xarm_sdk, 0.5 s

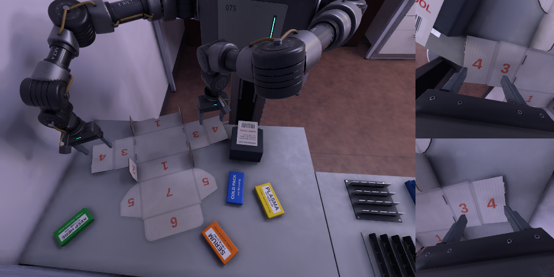R 596 -431 73, -5 7 -100, 60 -79 -9, 83. L 318 -71 73, 6 -8 -100, 60 -79 10, 76. Base. Camera 801 139 701, -51 -25 -82, -37 93 -5
right.set_servo_cartesian([596.1, -431.3, 72.9, -174.9, 0.0, 37.3])
right.set_gripper_position(643)
left.set_servo_cartesian([318.1, -71.5, 73.2, 174.5, -0.1, 37.3])
left.set_gripper_position(587)
base.move(0.0, 0.0, 0.0)

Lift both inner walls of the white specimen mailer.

right.set_servo_cartesian([609.3, -447.6, 22.5, -174.4, 0.0, 37.3])
right.set_gripper_position(589)
left.set_servo_cartesian([305.6, -52.6, 22.8, 174.0, -0.1, 37.3])
